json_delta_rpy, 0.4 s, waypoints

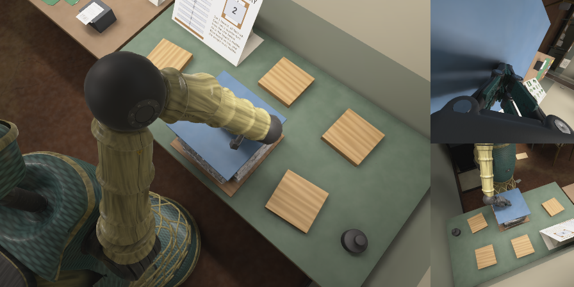R 560 -211 212, 12 69 -71, 12 70 70, 0. Base. Camera 202 -473 1160, 26 24 -93, 53 -84 -7

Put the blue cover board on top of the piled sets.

{"arm": {"position": {"x": 1.0, "y": -20.5, "z": 29.4}, "rotation": {"roll": 1.3, "pitch": -0.6, "yaw": 0.0}}}
